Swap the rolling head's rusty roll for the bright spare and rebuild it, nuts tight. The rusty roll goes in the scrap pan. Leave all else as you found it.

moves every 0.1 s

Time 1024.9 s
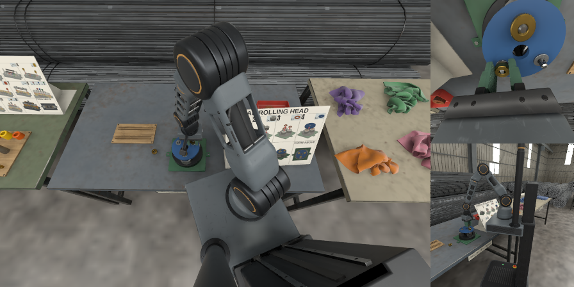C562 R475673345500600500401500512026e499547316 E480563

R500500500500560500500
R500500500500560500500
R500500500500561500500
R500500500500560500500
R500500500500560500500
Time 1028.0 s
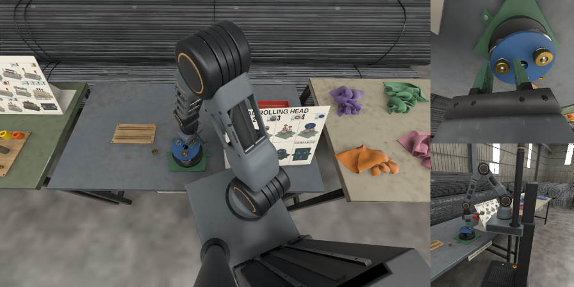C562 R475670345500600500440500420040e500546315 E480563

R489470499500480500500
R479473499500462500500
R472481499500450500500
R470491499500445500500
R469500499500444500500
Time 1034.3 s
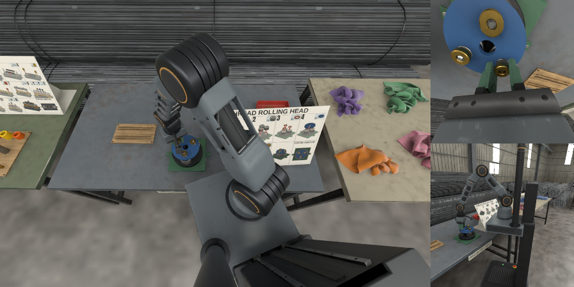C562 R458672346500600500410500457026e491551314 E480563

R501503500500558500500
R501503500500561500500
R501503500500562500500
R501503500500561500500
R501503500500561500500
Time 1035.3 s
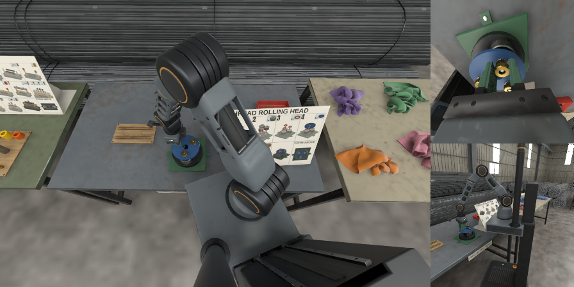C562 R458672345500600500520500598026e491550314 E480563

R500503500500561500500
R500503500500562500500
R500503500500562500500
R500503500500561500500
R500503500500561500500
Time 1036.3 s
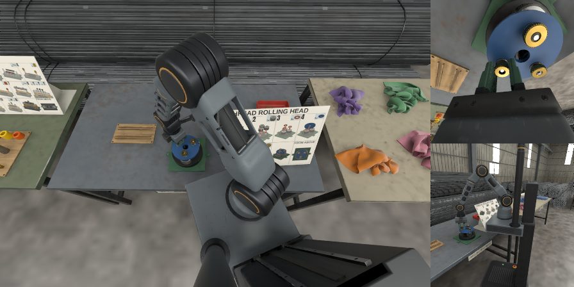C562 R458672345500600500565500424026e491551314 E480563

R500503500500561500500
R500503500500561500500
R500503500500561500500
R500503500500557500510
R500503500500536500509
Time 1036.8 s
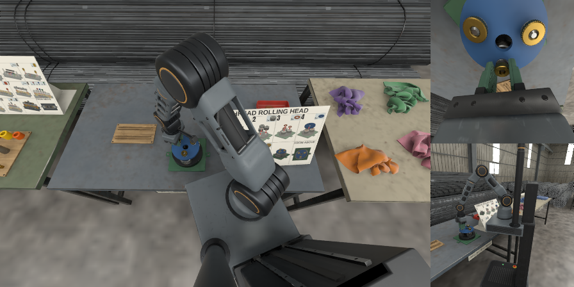C562 R458672345500600500462500408026e491551314 E480563

R500503500500514500500
hold
hold
hold
hold
hold
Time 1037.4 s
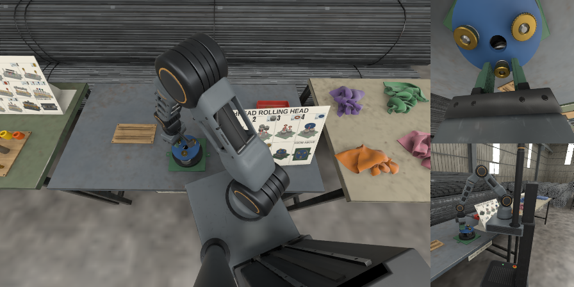C562 R458673345500600500451500413035e491551314 E480563

R500499500500475500500
R500499500500450500500
R500500500500440500500
R500500500500440500500
R500500500500439500500
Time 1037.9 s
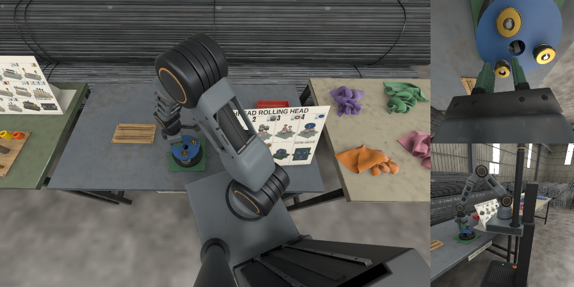C562 R458673345500600500538500407035e491551314 E480563

R501500500500439500500
R501500500500439500500
R500499500500439500500
R500499500499440500500
R500500500499439500500
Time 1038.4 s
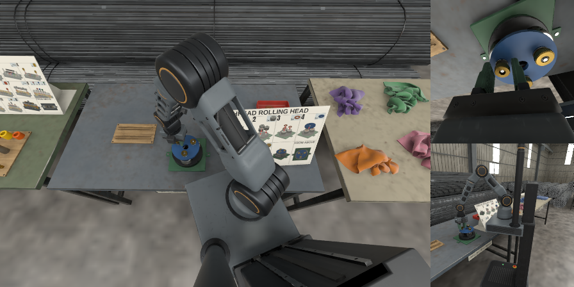C562 R458673345500600500600500494035e491551314 E480563

R500500500500439500500
R500500500500439500500
R500500500500440500500
R501500500500440500500
R501500500500440500500
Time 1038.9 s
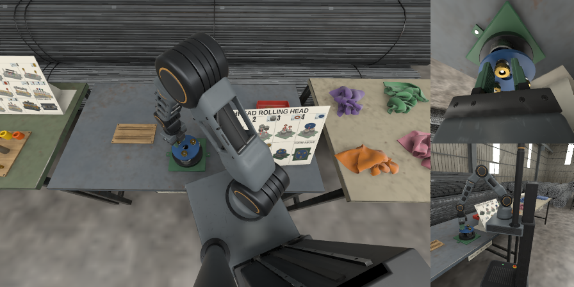C562 R458673345500600500549500587035e491551314 E480563

R500499500500440500500
R500499500500439500500
R500500500500440500500
R500500500500439500500
R500500500500440500500
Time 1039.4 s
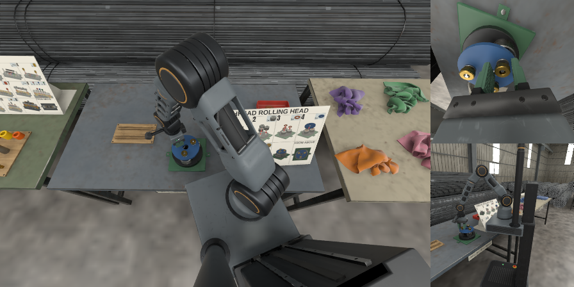C562 R458672345500600500443500582035e491551314 E480563

R500499500499439500500
R500500500499443500466
R500500500500464500500
hold
R501500500500498500500
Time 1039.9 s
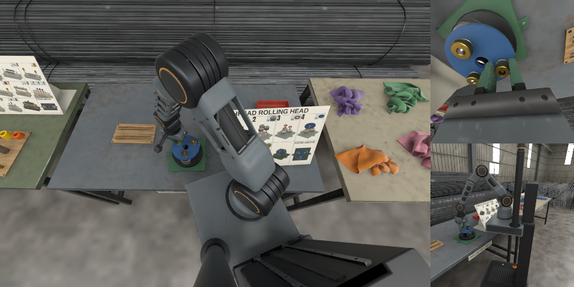C562 R458672345500600500405500530027e491551314 E480563

R501500500
hold
R501500500500504500500
R501500500500525500500
R501500500500548500500
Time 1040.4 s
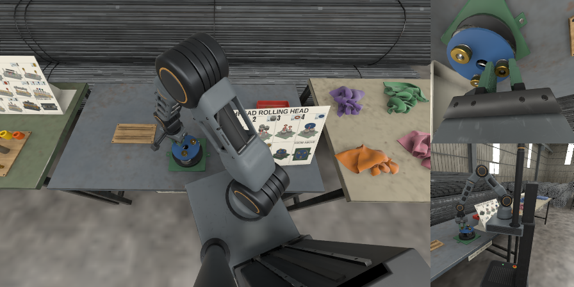C562 R458672345500600500415500552026e491551314 E480563

R501500500500558500500
R501500500500561500500
R501500500500561500500
R501500500500562500500
R501500500500561500500
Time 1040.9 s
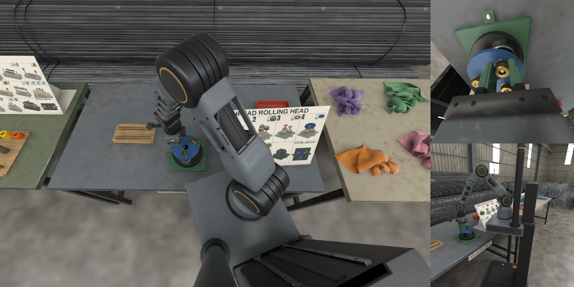C562 R458672345500600500509500600026e491551314 E480563

R501500500500562499500
R501500500500561499500
R501500499500560500500
R501500499500560500500
R501500499500561499500
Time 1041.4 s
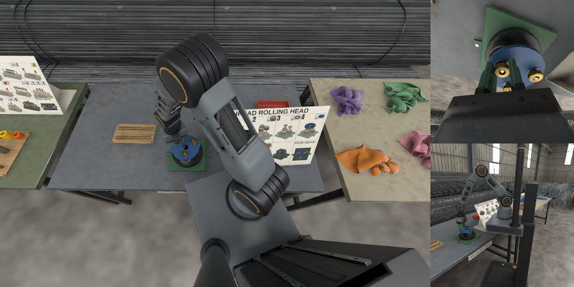C562 R458673345500600500594500535026e491551314 E480563

R501500499500560499500
R501500499500561499500
R501500499500561499500
R501500499500561499500
R500500499500560499500
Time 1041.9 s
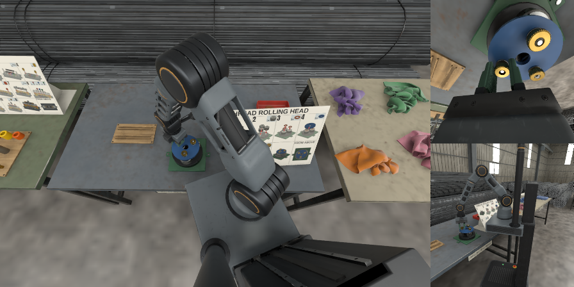C562 R458673345500600500580500440026e491551314 E480563

R500500499500561499500
R500500499500560500500
R500500499500560500500
R500500500499561500500
R500500500500556500510
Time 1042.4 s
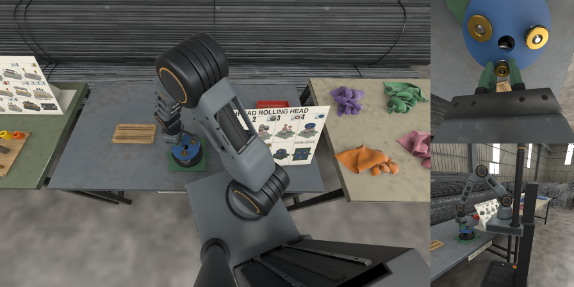C562 R458673345500600500480500402026e491551314 E480563

R500500500500535500508
R500500500499513500500
hold
R500500500500500500500
hold
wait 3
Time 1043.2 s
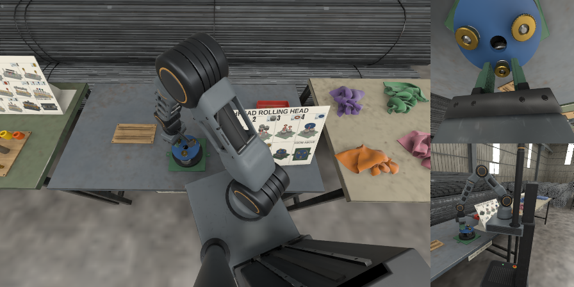C562 R458673345500600500451500413034e491551314 E480563

R500500500500475500500
R500500500500451500500
R500500500500440500500
R500500500500440500500
R500500500500439500500
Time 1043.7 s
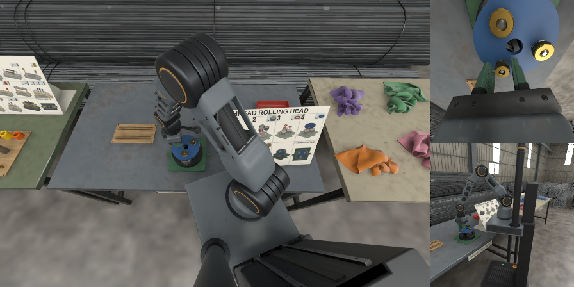C562 R458673345500600500528500404034e491551314 E480563

R500500500500439500500
R500500500499440500500
R500500500499440500500
R500500500500440501500
R501500500500440501500
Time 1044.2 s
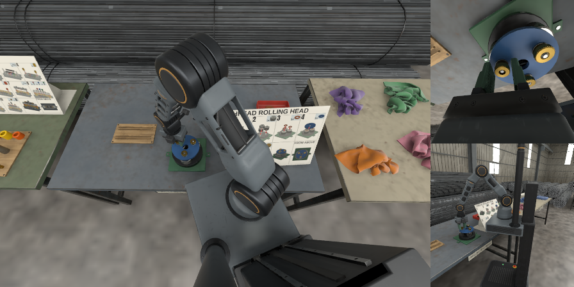C562 R458673345500600500599500483034e491551314 E480563

R501500500500440500500
R500500500500440500500
R499500500500439500500
R500500500500439500500
R500500500500439500500
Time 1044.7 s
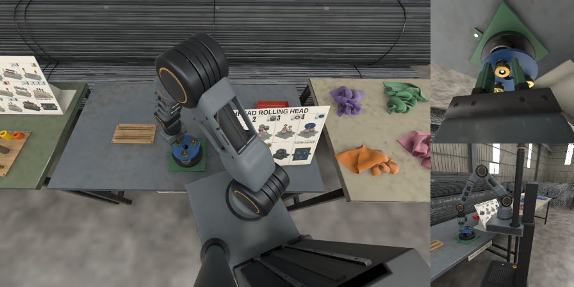C562 R458673345500600500567500574034e491551314 E480563

R500500500500440500500
R500499500500440500500
R500500500500440500500
R500500500500440500500
R500500500500440500500
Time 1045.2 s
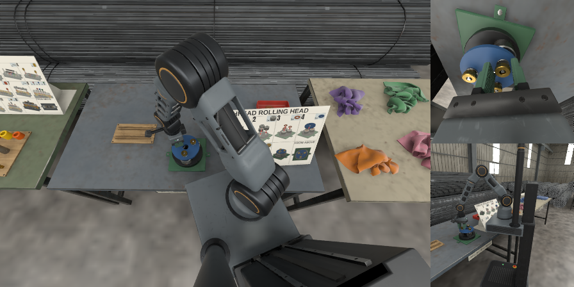C562 R458673345500600500462500593034e491551314 E480563

R500500500500440500500
R500500500500443500466
R500500500500464500500
R501500500500487500500
hold
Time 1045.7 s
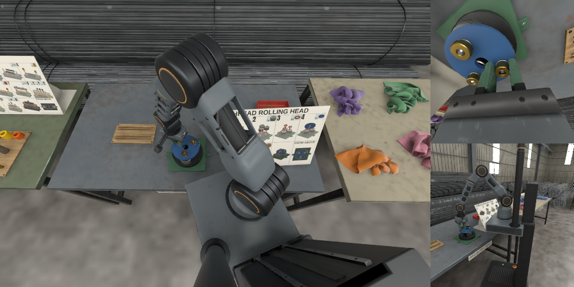C562 R458673345500600500405500530026e491551314 E480563

hold
hold
R501500500500505500500
R501500500500525500500
R501500500500547500500
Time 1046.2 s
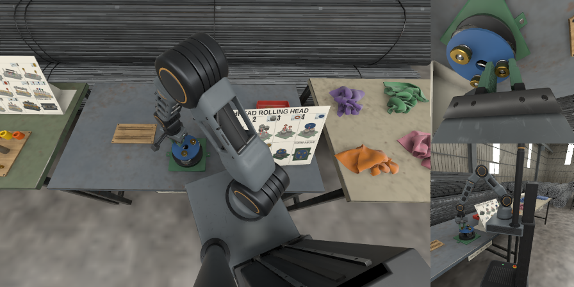C562 R458673345500600500415500552026e491551314 E480563

R501500500500559500500
R501500500500561500500
R501500500500562500500
R501500500500562500500
R501500500500562500500
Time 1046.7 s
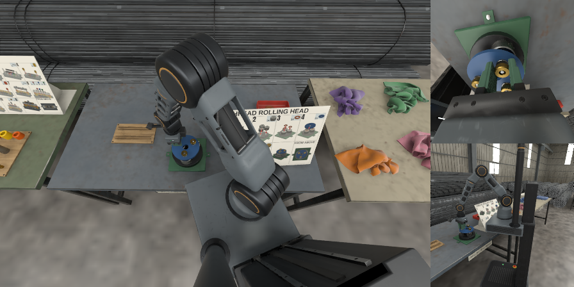C562 R458673345500600500509500600026e491551314 E480563

R501500500500561500500
R501500499500561499500
R501500499500561499500
R501500499500561500500
R501500499500560500500
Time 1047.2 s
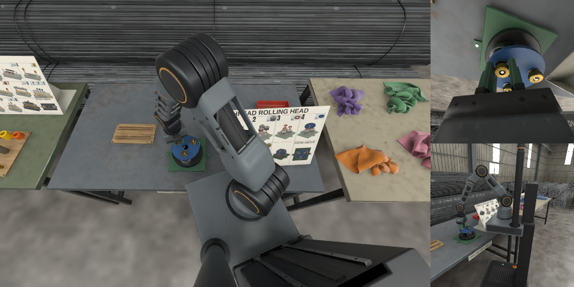C562 R458673345500600500594500535026e491551314 E480563

R501500499500561499500
R501500499500561499500
R501500499500561500500
R500500499500561500500
R500500499500562500500
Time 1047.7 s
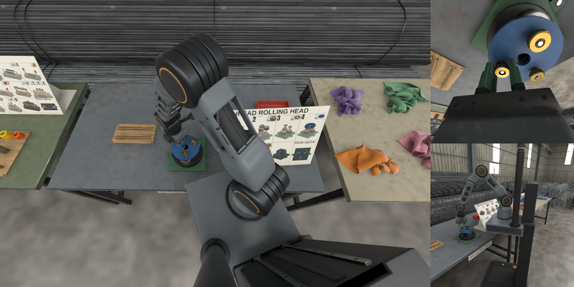C562 R458673345500600500573500431026e491551314 E480563

R500500499500561500500
R500500499499560500500
R500500499500561500500
R500500499500561500500
R500500500499557500510
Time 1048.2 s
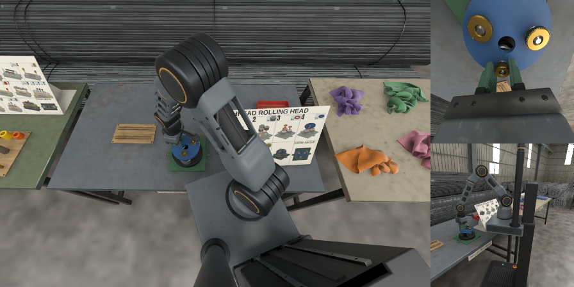C562 R458673345500600500470500405026e491551314 E480563

R500500500500536500508
R500500500500513500500
hold
hold
hold
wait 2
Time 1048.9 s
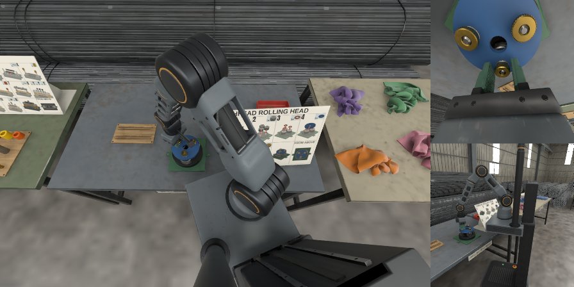C562 R458673345500600500451500413034e491551314 E480563

R500500500500475500500
R500499500500450500500
R500499500500440500500
R500500500500440500500
R500500500500440500500
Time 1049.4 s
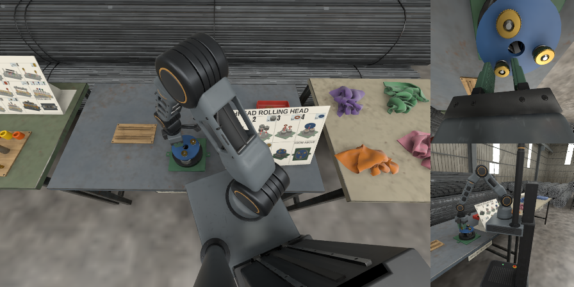C562 R458673345500600500528500404034e491551314 E480563

R500500500500439500500
R500500500500439500500
R500500500499439500500
R500500500499440500500
R500500500500440500500
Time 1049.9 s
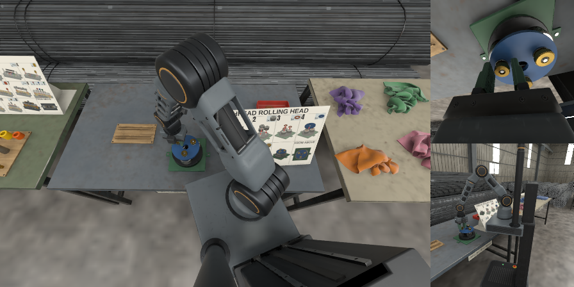C562 R458673345500600500600500494034e491551314 E480563

R500500500500439500500
R500500500500439500500
R500500500500440500500
R500500500500440500500
R500500500500439500500
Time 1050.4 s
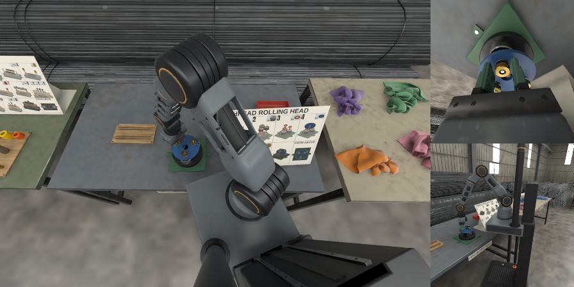C562 R458673345500600500549500587034e491551314 E480563

R500500500500440500500
R501500500499440500500
R500500500499439500500
R500500500500440500500
R500500500500440501500
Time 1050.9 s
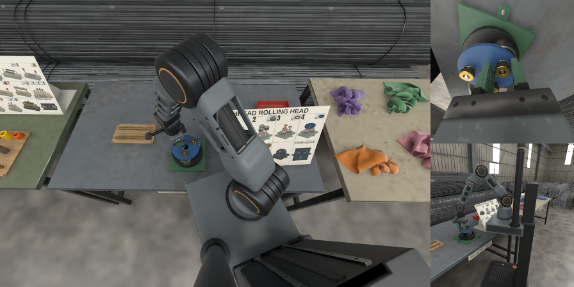C562 R458673345500600500443500582034e491551314 E480563

R500500500500439501500
R500500501500444500466
R500500500500465500500
R500500500500487500500
hold
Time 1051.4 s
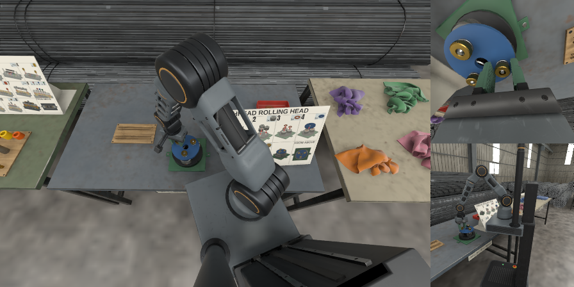C562 R458673345500600500405500530028e491551314 E480563

hold
hold
R500500500500504500500
R500500500500525500500
R500500500500547500500
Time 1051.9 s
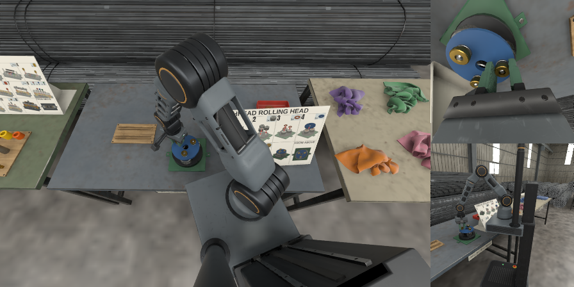C562 R458673345500600500415500552025e491551314 E480563

R500500500500558500500
R500500500500561500500
R500500500500561500500
R500500500500560500500
R500500500500561499500
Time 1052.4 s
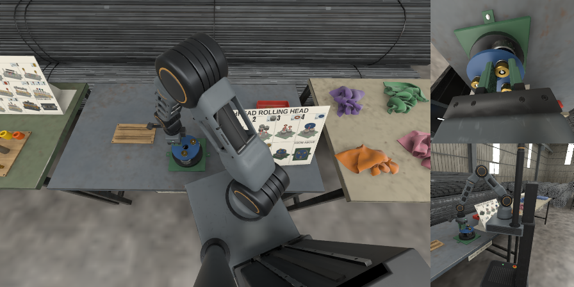C562 R458673345500600500509500600025e491551314 E480563

R501500500500561499500
R500500500500561500500
R500500500500560500500
R500500500500560500500
R500500500500561500500
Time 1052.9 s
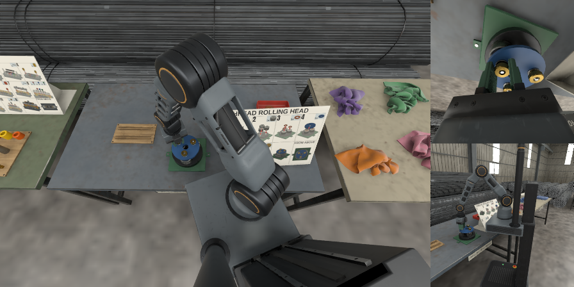C562 R458673345500600500594500535025e491551314 E480563

R500500500500561500500
R500500500500561500500
R500500500500560500500
R500500500500560500500
R500500500500560499500
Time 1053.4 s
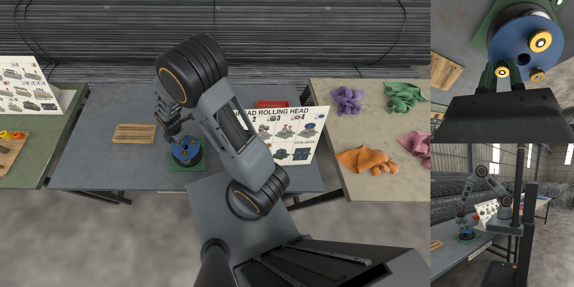C562 R458673345500600500573500432025e491551314 E480563

R500500500500561499500
R500500500500561500500
R500500500500560500500
R500500500500561500500
R500500500500557500510
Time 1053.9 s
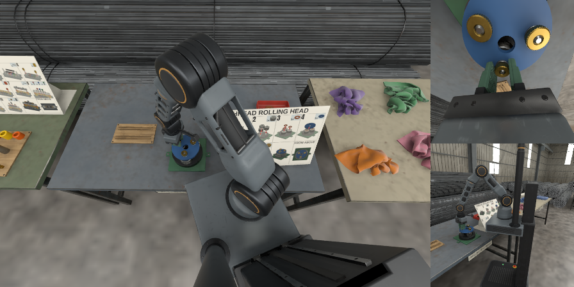C562 R458673345500600500471500404025e491551314 E480563

R500500500500536500509
hold
R500500500500502500500
hold
hold
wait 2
